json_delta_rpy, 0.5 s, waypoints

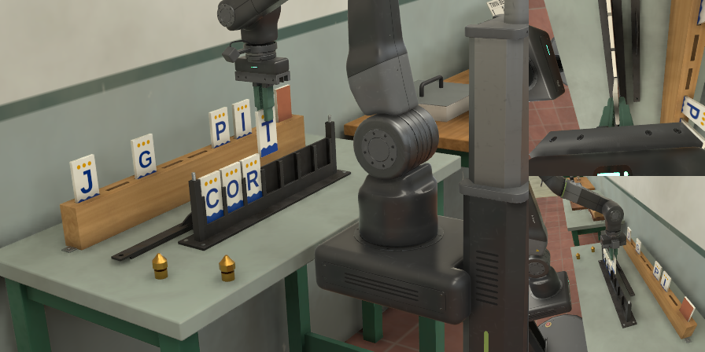R 417 -66 206, 0 0 -100, 100 1 0, 7. Base. Camera -732 1320 671, 61 -73 -32, -78 -62 -7

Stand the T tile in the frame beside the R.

{"arm": {"position": {"x": -0.5, "y": -0.2, "z": -43.9}, "rotation": {"roll": 0.1, "pitch": -0.2, "yaw": 0.0}, "grip": 0.06}, "base": {"forward": 0.2, "left": -0.1, "turn_left": 0.0}}
